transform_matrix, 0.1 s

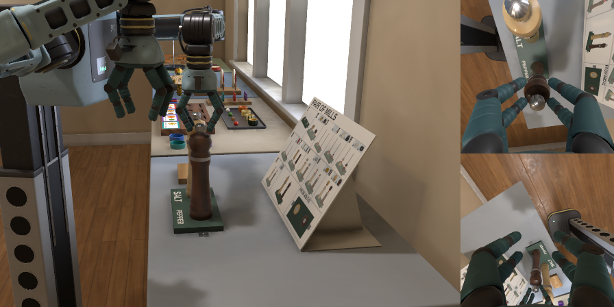R 314 -361 342, 0 0 -100, -98 21 0, 48, tips 18 -32 131, 19 32 131, -19 32 131, -19 -32 131. L 376 -94 249, 1 0 -100, 100 8 1, 32, tips 19 24 131, 19 -24 131, -19 -24 131, -19 24 131. Base. Camera 572 -1211 542, -10 95 -31, 99 11 1
right matrix: -0.214 -0.977 0.000 0.314 -0.977 0.214 0.003 -0.361 -0.003 0.001 -1.000 0.342; gripper: 0.048; thumb: 0.018 -0.032 0.131; index: 0.019 0.032 0.131; middle: -0.019 0.032 0.131; ring: -0.019 -0.032 0.131
left matrix: -0.085 0.996 0.007 0.376 0.996 0.085 0.001 -0.094 0.001 0.007 -1.000 0.249; gripper: 0.032; thumb: 0.019 0.024 0.131; index: 0.019 -0.024 0.131; middle: -0.019 -0.024 0.131; ring: -0.019 0.024 0.131
base: 0.000 0.000 0.000

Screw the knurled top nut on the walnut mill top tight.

right matrix: -0.213 -0.977 -0.001 0.314 -0.977 0.213 0.002 -0.361 -0.002 0.001 -1.000 0.342
left matrix: -0.693 0.721 0.003 0.364 0.721 0.693 0.006 -0.099 0.002 0.007 -1.000 0.248; thumb: 0.019 0.023 0.131
